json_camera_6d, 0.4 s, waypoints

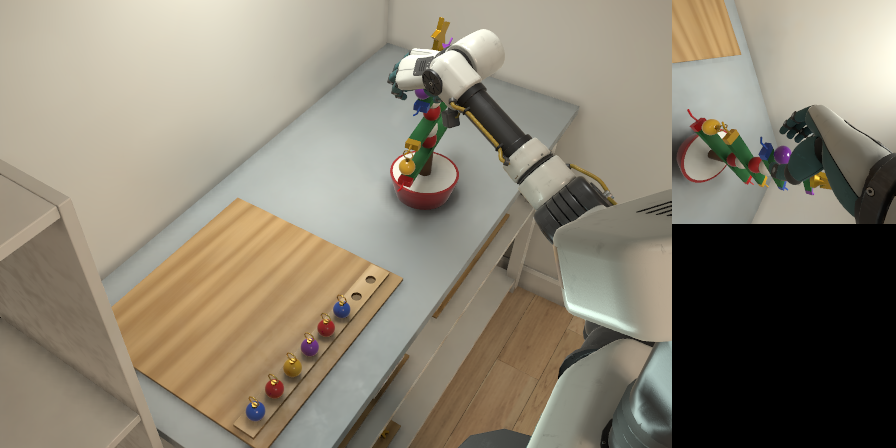R 161 -246 1317, 20 16 97, -95 -22 23, 49, tips 15 15 124, 21 79 126, 4 79 125, -12 79 122, -28 82 109. Base. Camera 1074, 0 -71 -70
{"arm": {"position": [0.161, -0.246, 1.317], "rotation": [-0.252, 0.961, -0.110, -0.948, -0.222, 0.228], "gripper": 0.049, "thumb": [0.015, 0.015, 0.124], "index": [0.021, 0.079, 0.126], "middle": [0.004, 0.079, 0.125], "ring": [-0.012, 0.079, 0.122], "little": [-0.028, 0.082, 0.109]}, "base": [0.000, 0.000, 0.000]}

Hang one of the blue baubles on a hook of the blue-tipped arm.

{"arm": {"position": [0.101, -0.121, 1.269], "rotation": [-0.302, 0.938, -0.172, -0.932, -0.253, 0.258], "gripper": 0.049, "thumb": [0.015, 0.015, 0.124], "index": [0.021, 0.079, 0.126], "middle": [0.004, 0.080, 0.125], "ring": [-0.012, 0.078, 0.122], "little": [-0.028, 0.082, 0.109]}, "base": [0.000, 0.000, 0.000]}
